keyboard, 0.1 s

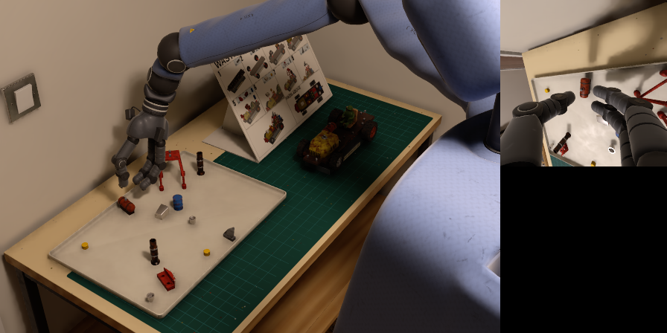R -296 1064 1394, -33 89 -30, 66 45 61, 29, tips 0 -27 177, 15 25 178, -15 25 179. Base. Camera 1151, -1 59 80, 100 1 0

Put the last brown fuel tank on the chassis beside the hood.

> f4 s1 x1
